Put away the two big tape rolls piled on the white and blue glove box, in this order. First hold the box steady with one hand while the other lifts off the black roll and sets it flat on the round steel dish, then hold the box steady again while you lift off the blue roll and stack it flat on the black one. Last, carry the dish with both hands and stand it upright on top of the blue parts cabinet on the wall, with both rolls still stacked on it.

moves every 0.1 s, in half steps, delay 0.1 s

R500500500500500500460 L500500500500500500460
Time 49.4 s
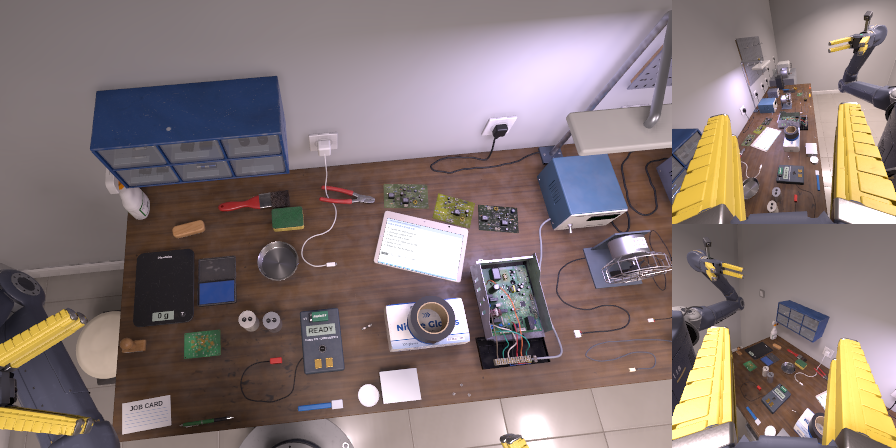C568 R540658231426507567567495574110e620731205 L416659265597507525524503403110e339722302

R504510509499502498460 L509504513500500503460
R513524521496502498460 L526510535499502506460
R519538533494504499500 L543518555499502508500
R522546541493506498460 L553522568497502510460
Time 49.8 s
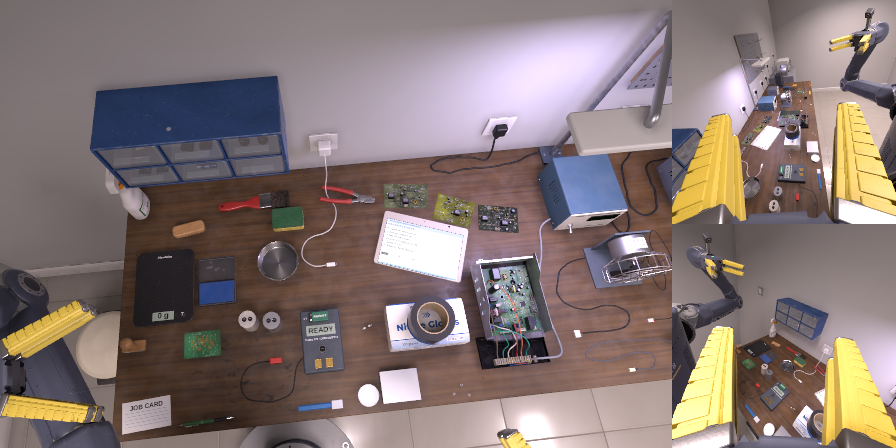C568 R542661234427509568568495573098e620733204 L420660270597510523523504403104e340723302

R526552545494508495460 L561526572498502511460e528528514
R530558550492508496460 L569532576498502511468e533526518
R532560553492508496460 L576536576498502511500e533524518
R530560555492508496460 L578540572497502510500e536522518
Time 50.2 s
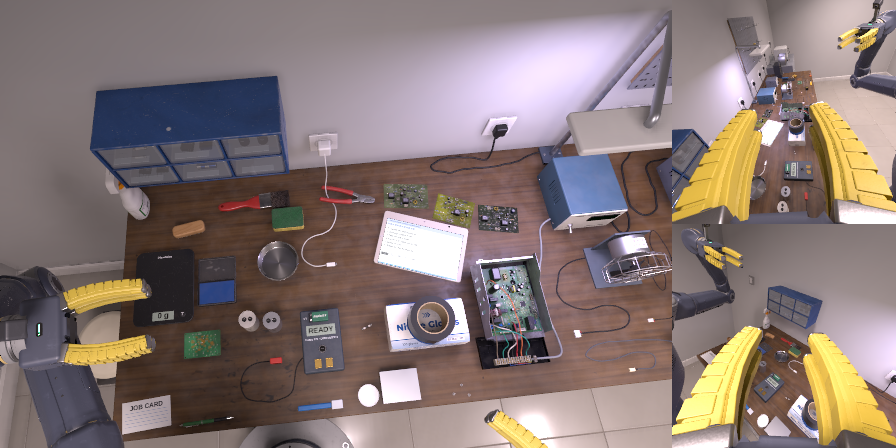C568 R547671243430513571571497570052e619744199 L431666284596517521521504402059e345729305

R530562555492510496461 L579542566499500508500e539522519
R532564556491510494500 L581546562499500508500e541520519
R532562553491510494500 L583550555499500508500e544520520
R532562553490508497500 L584552553499500508500e549522519
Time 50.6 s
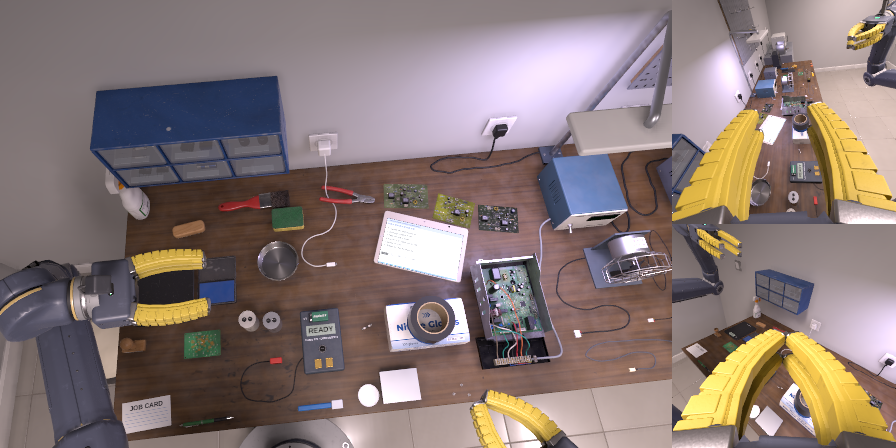C568 R554686256436521574575499566000e617753193 L450676300595525519519504402055e354734309

R532564553492508496500 L586556546499502508500e551524519
R531564552491510494500 L585558541499502508500e553524518
R528566549491510494500 L585562537499500508500e555526517
R529570546491510494500 L587564533499500508500e557526513
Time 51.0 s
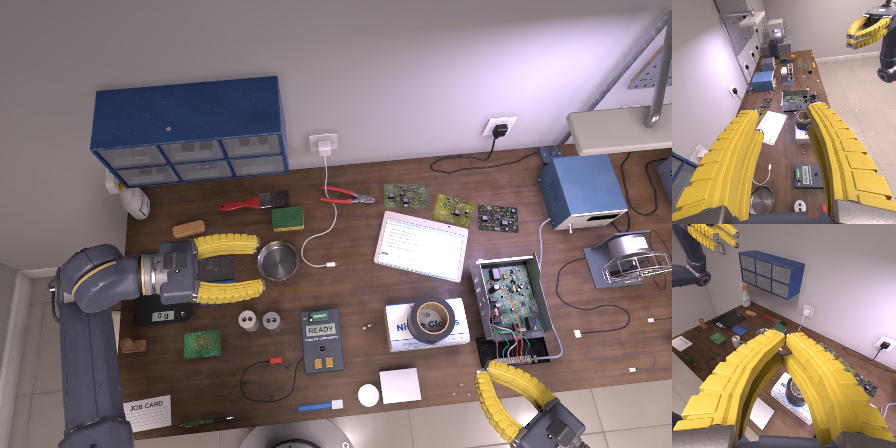C568 R561700268441527576579501561000e615759188 L469688309593532517517503401055e365739313

R528572544489510496500 L586566529499500508500e556528511
R526572543489512496500 L584570523500502510500e557528510
R526574538491512494500 L583572518500502510500
R526576535491510494500 L583574515499502508500
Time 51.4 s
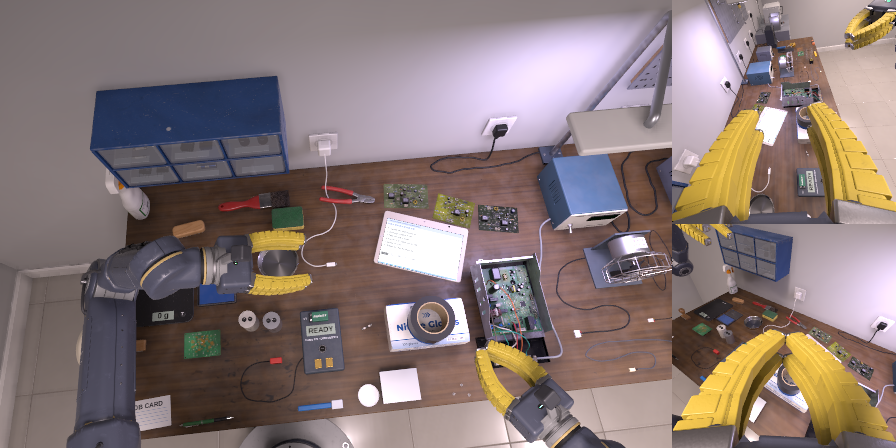C568 R566715278448535578583502555000e613764184 L487703315591538515515504401055e377745316

R527578533488510494500e491520484 L583576511497500510500
R524580529488512494500 L580576508497500510500
R520582527488512494500 L579576506498502511500
R521582525488512494500 L578580502498502511500
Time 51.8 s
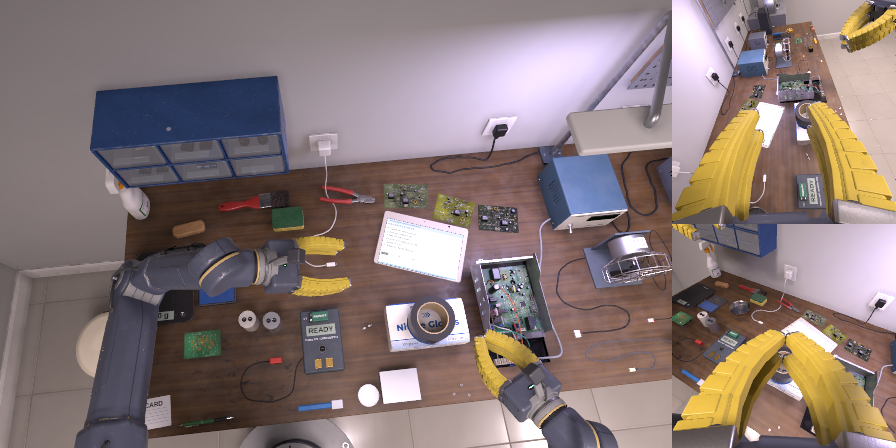C568 R572732284455543578587503549000e611769181 L504719318588545513513503401055e389752317

R521584522488512494500 L577582500498502511500
R519584519490512493500e485524483 L575584497498502511500
R516584515488512494500e483526487 L573584498498502511500
R518586514488512494500 L572586497498502514500
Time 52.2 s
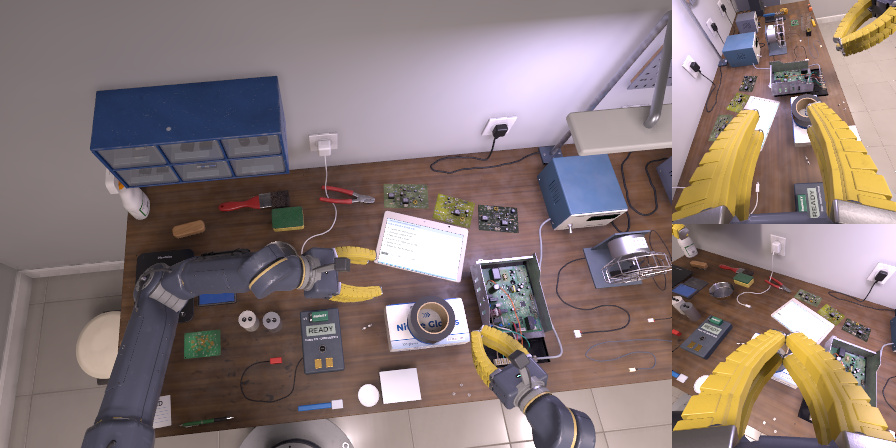C568 R576750289463551578591502541000e609773177 L520737318584553511511503401055e401757316

R517586513488512494500 L572586497498502514500e562524486
R515586514488512494500 L572586497498504514500e562524486
R515582514488510494500 L570586498496504515500e562518486
R517578513489510496500 L567584500497502517500e560512488
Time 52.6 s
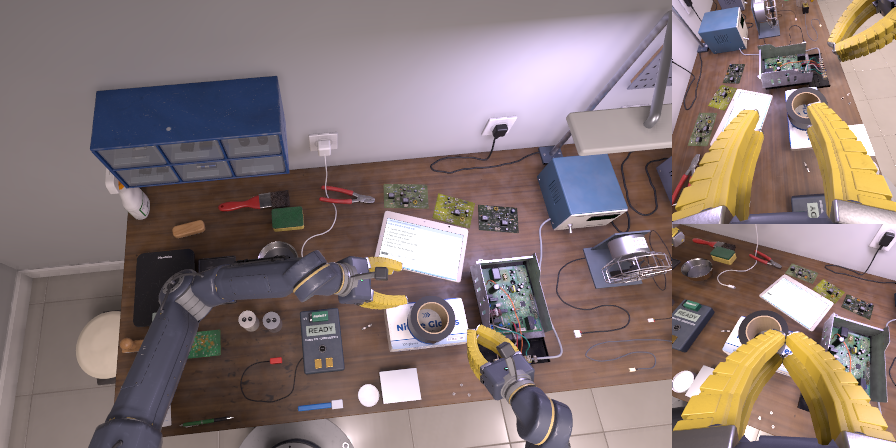C568 R579769292472559575594502533000e605778174 L536755317579561507508502400055e413763313

R514568509491510494500 L562580499498502514500
R512560509492508496500 L554570500498502514500
R509548508494506495500 L544558502498502511500
R508542507495506496500 L537544503499502508500
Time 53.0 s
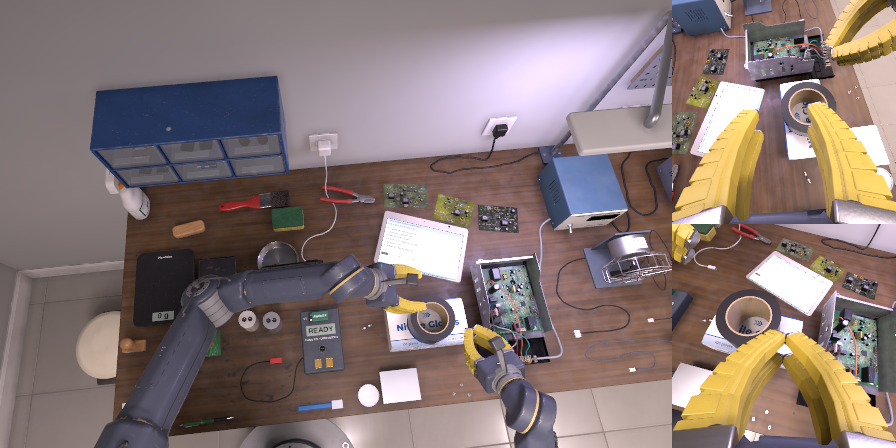C568 R582783294479565573596501527000e603781174 L549771317572569504506500400055e426765310

R505526504496504498500 L522530503499502506500
hold
hold
hold
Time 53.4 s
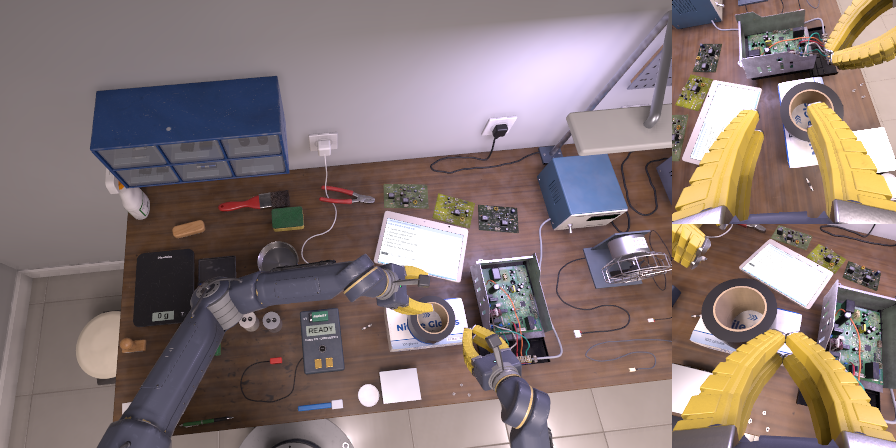C568 R583788295481567572597500526000e602783174 L553776318570572503504500400055e431765309

R500504503 L502502499
R499524508 L513516501
R499544516 L523530501
R500556520e472530506 L531538502
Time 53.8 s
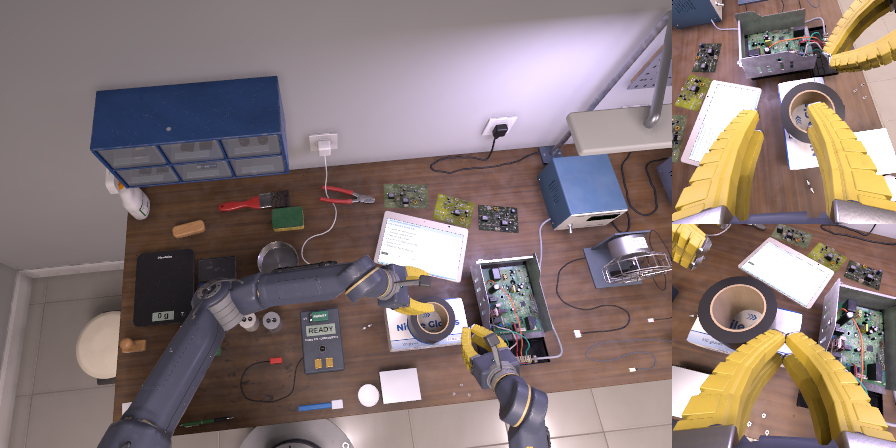C568 R583791296481567572597500526000e601783174 L554779318569572503504500400055e432765309

R500556517 L531540502
R500552510 L528538501
R499544506 L523534501
R500534503 L514532502
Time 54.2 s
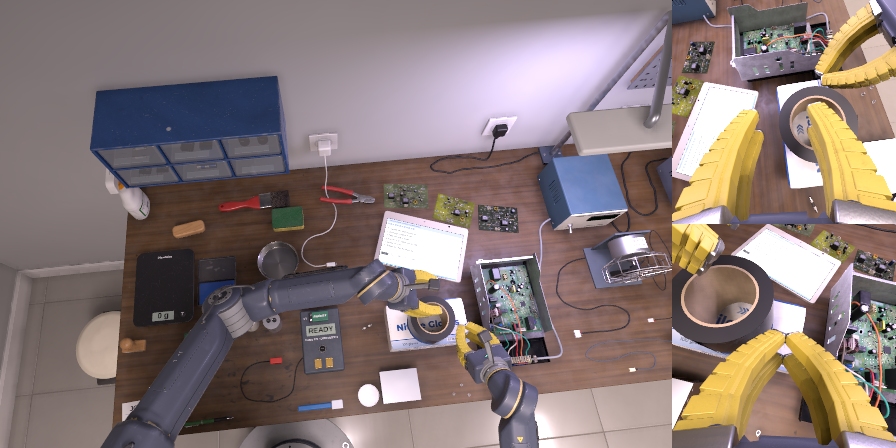C568 R583802299481567572597500526000e596789175 L561787318570572503504500400055e437768305

R500526500 L510534500
R500520500 L507532500
R500516500 L506528501
R500510500 L501518502
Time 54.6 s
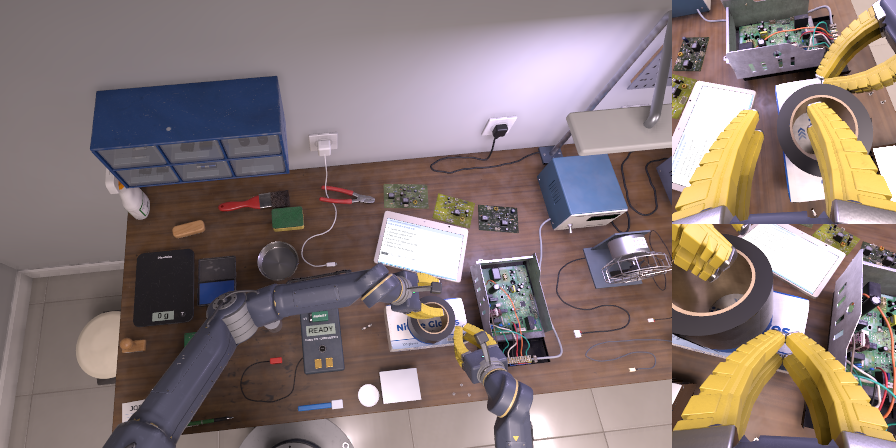C568 R583808300481567572597500526000e594791174 L563794318570572503504500400055e439771303

hold
L500500500
hold
L500500500500500500460
L500500500500500500460
L500500500500500500460
hold
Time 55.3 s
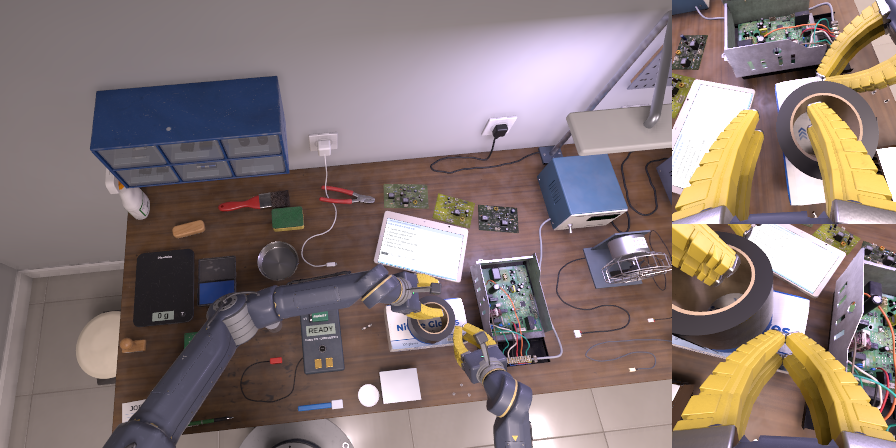C568 R583808300481567572597500525000e593791174 L563795318570572503504500400055e439772302

hold
L500500500500500500460
L500500500500500500463
hold
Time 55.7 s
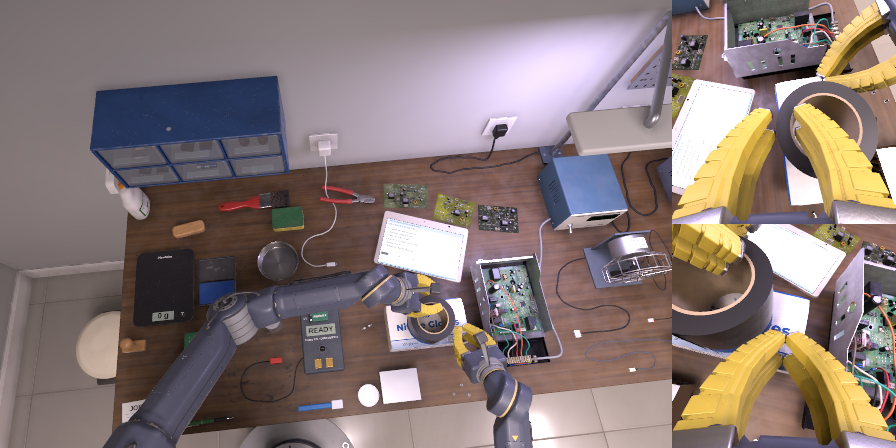C568 R583808300481567572597500525000e593791174 L563795318570572503504500400019e439772302

hold
hold
L500498500
L498482501e502496503
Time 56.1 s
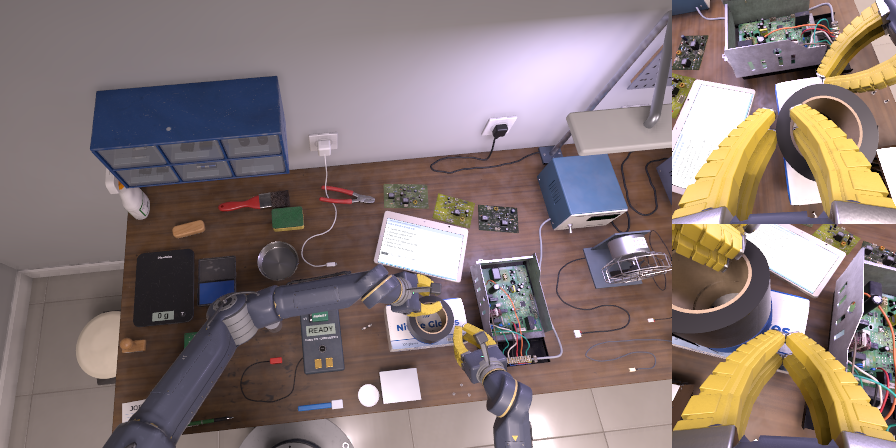C568 R583808300481567572597500525000e593791174 L563795318570572503504500400015e439772302

L494462502
L487446502500498500500
L474442505
L450456510498494501500
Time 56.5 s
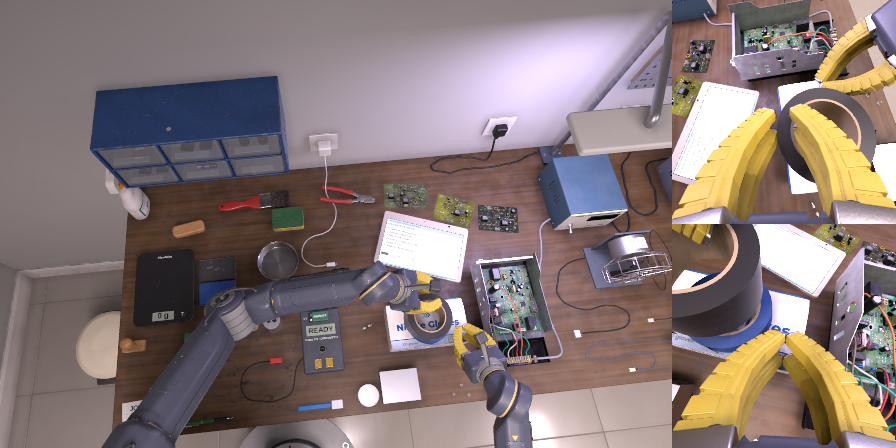C568 R583808300481567572597500525000e593791174 L561787319569572504505501400015e438770304

L426476515498490501500
L409494518500486500500
L397502519499484498500e405522503
L393506520497484500500e402524498
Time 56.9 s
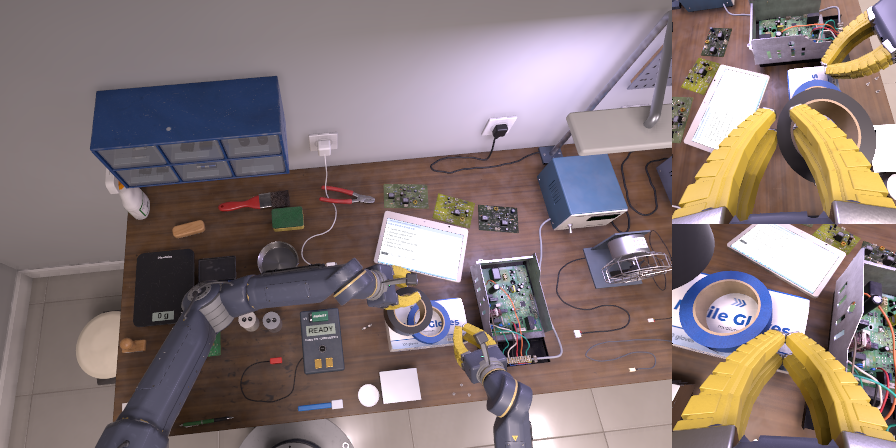C568 R583808300481567572597500526000e593791174 L544782321569572510514501401015e425768308

L393506520498484501500
L394506521498484501500
L393506520498484501500
L393504520500484500500
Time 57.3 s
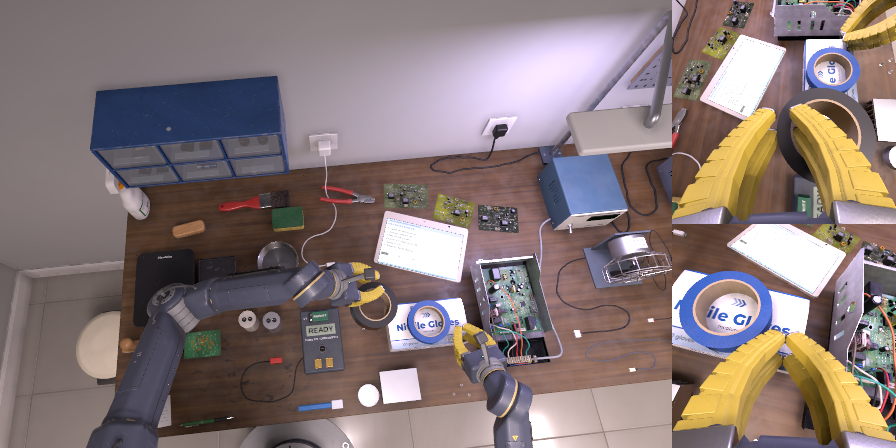C568 R583808300481567572597500526000e593791174 L521784326567572518526500403015e404772307

L395504520500484500500
L394506521498484501500
L393506520498484501500
L393504520500484500500e405498468
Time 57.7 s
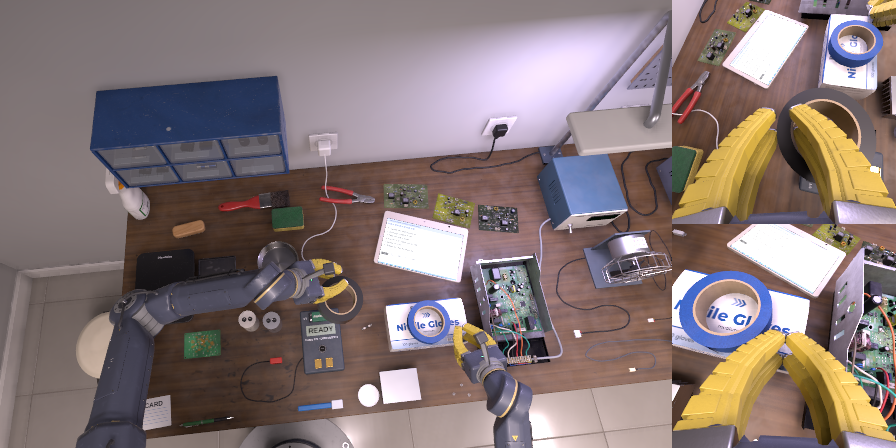C568 R583808300481567572597500526000e593791174 L498785330565572526537500407015e382772304

L393506520500484500500
L394506521498484501500
L394504521498484501500
L395504520498484501500
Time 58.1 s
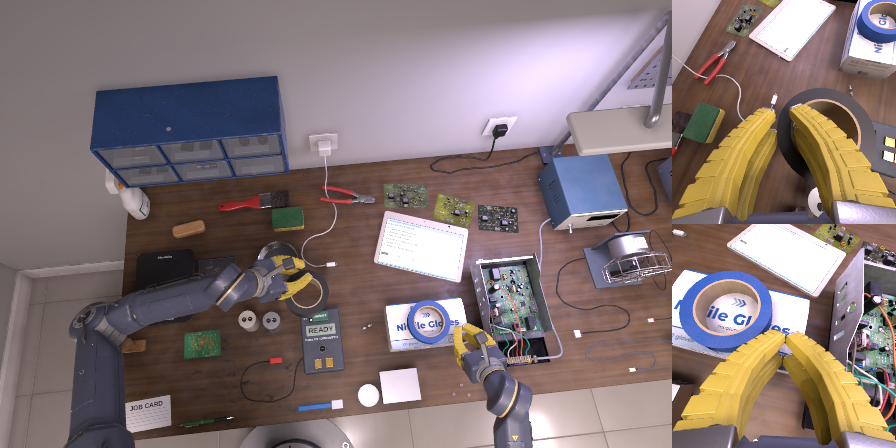C568 R583808300481567572597500526000e593791174 L475786334561572533548500412015e362771296

L399504518500484500500
L410504516500486500500
L423504514500488500500
L438504511498490501500
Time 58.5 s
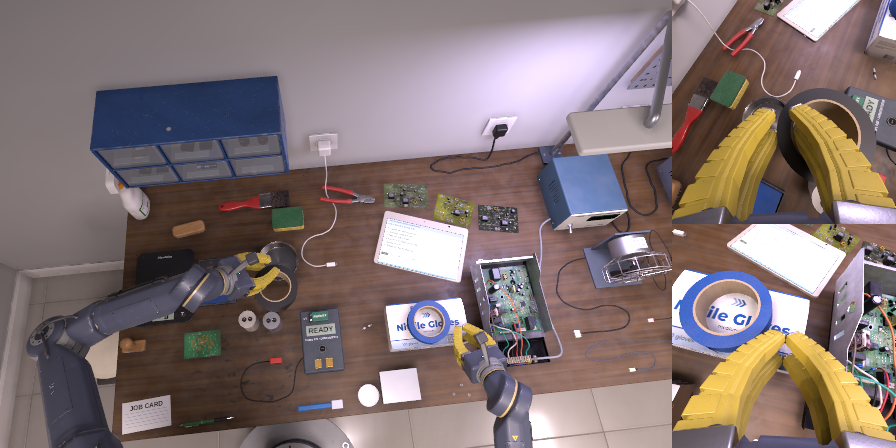C568 R583808300481567572597500526000e593791174 L455787337557572540557500418015e343765287

L452502508500492500500
L472500506
hold
hold
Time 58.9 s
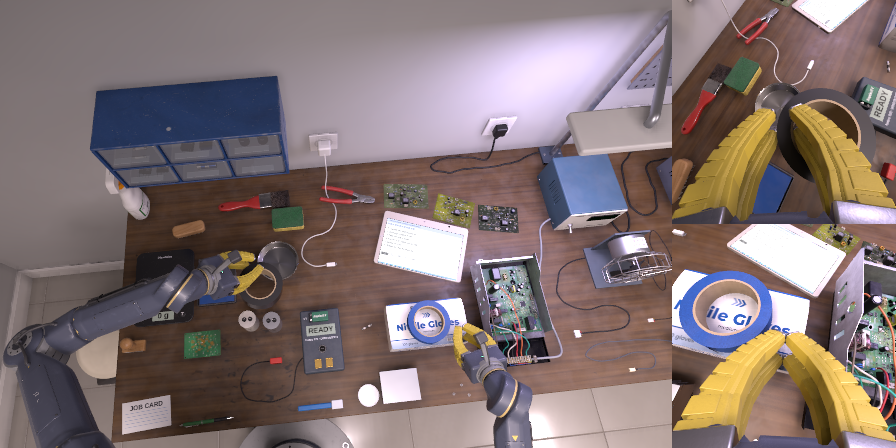C568 R583808300481567572597500526000e593791174 L446787339555572543561501421015e335762282

hold
L506508525498500497500
L514520552498500494500
L519528573500500493500
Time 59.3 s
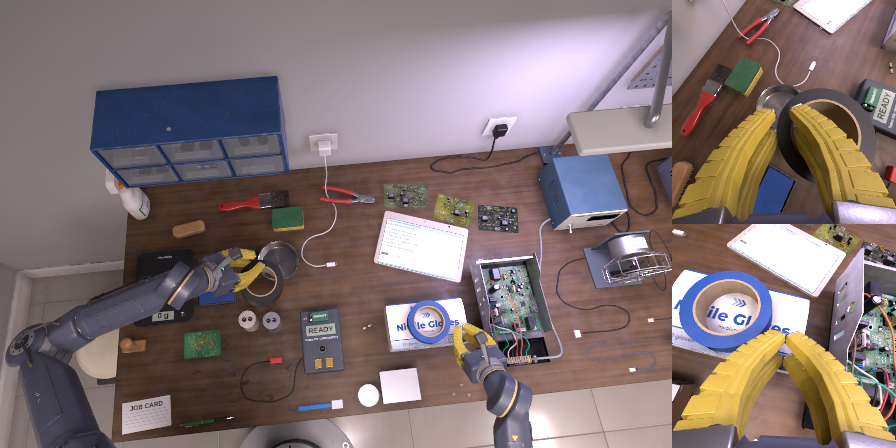C568 R583808300481567572597500526000e593791174 L447789342556571542561499421015e336762282

L521532582500500493500
L520534585500500493500
L519534580501500492500
L515536561501498494500
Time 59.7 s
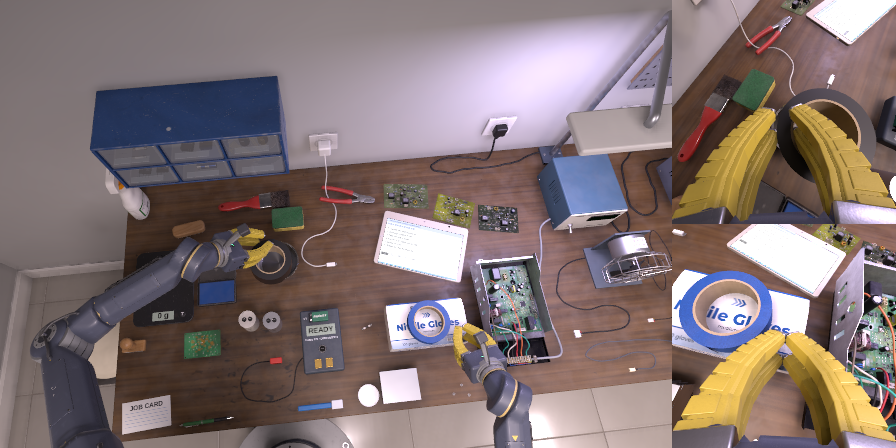C568 R583808300481567572597500525000e593791174 L450795357559569541560496420015e344768286

L510540540501498494500
L504540519
L499538506
L498528501
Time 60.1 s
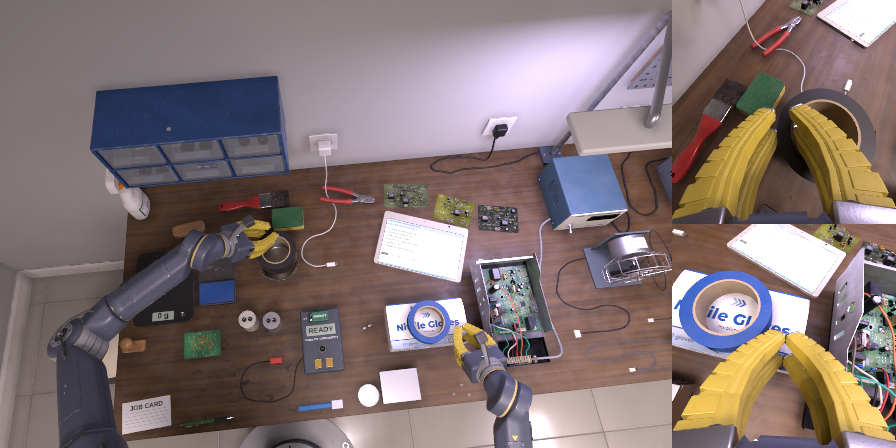C568 R583808300481567572597500525000e593791174 L453803367562566542560494420015e350773287

L500520500
L502510499
hold
hold
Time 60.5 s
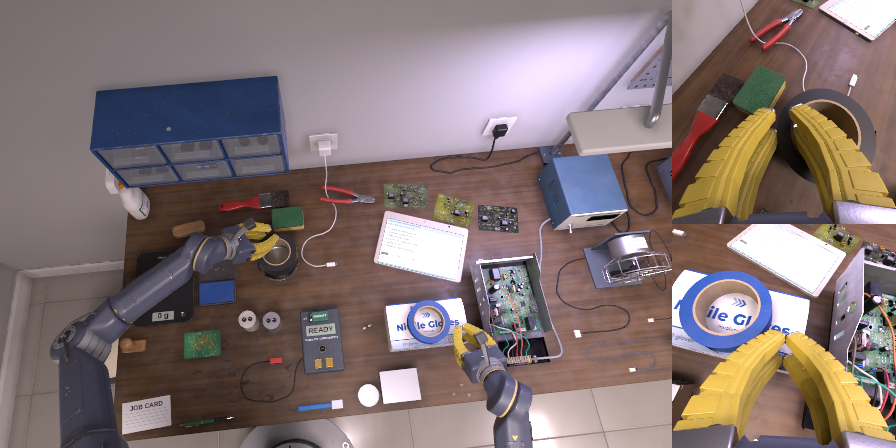C568 R583808300481567572597500525000e593791174 L453808367562566543561494421015e351775286

L500500500500500500539
hold
hold
hold
hold
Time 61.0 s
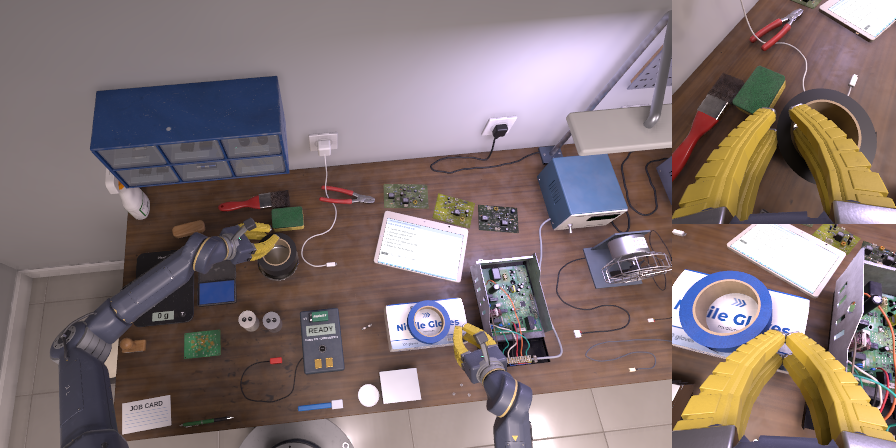C568 R583808300481567572597500525000e593791174 L453808367562566543561495421015e351775286

hold
hold
hold
L500496500
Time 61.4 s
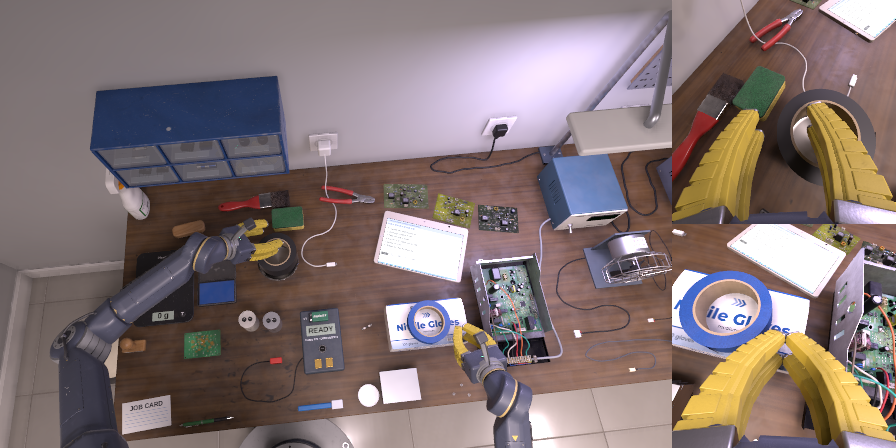C568 R583808300481567572597500526000e593791174 L453808367562566543561494421055e351775286

L500480500
L500460500
L502440499
L508432497498502501500
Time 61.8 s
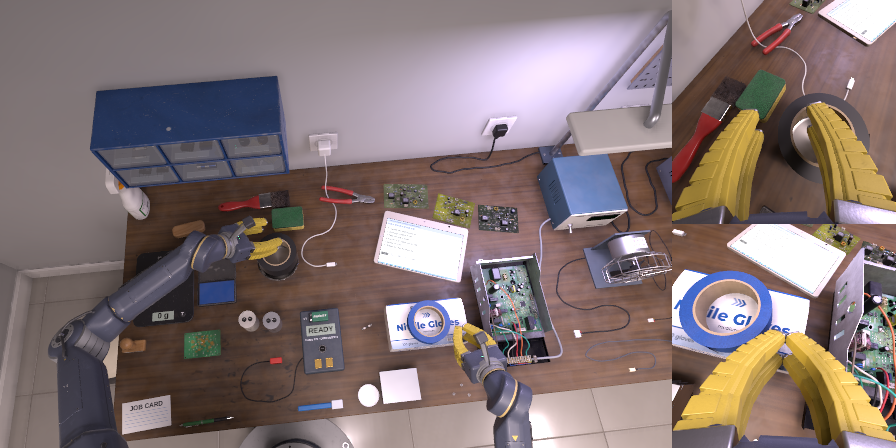C568 R583808300481567572597500526000e593791174 L453804367562566543561494421055e350773287

L526436488498506501500
L548450477501508502500
L571472465501512502500
L585490457500516503500
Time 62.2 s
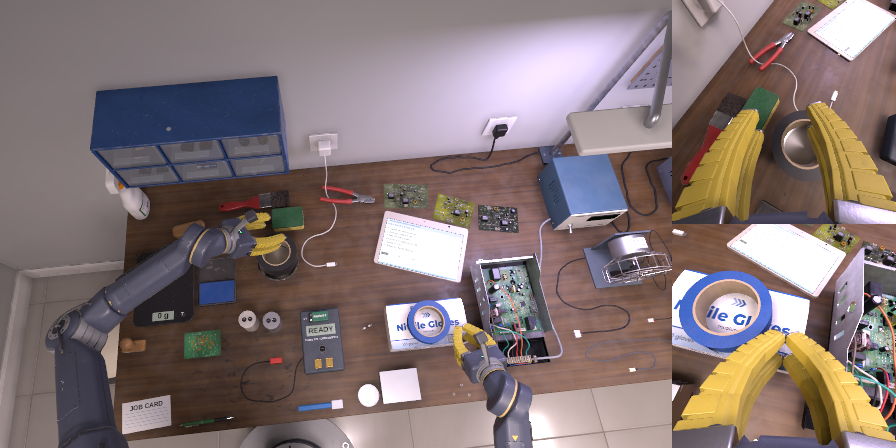C568 R583808300481567572597500525000e593791174 L456792365562567541559494419055e352768292

L594498453500516503500
L596500452501516502500
L596502452501518502500
L596500452501518502500
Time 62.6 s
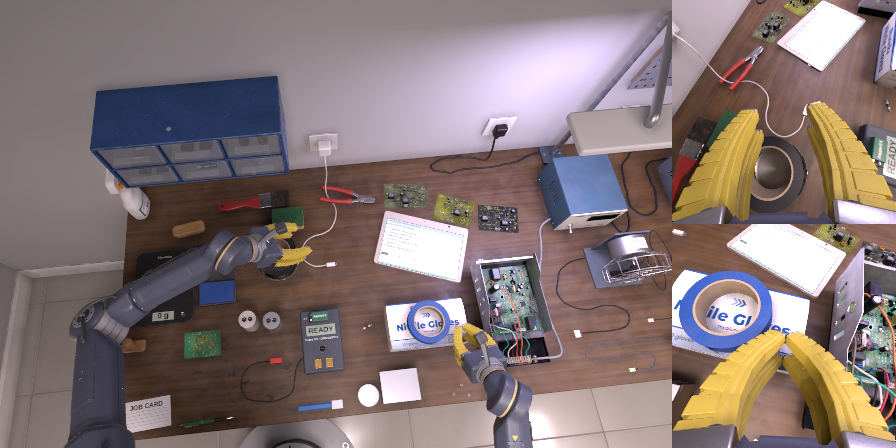C568 R583808300481567572597500525000e593791174 L477789355566568534549496413055e364771298

L599500452501518502500
L598500450500516503500
L597500453500516503500
L596500452500518503500e583508515
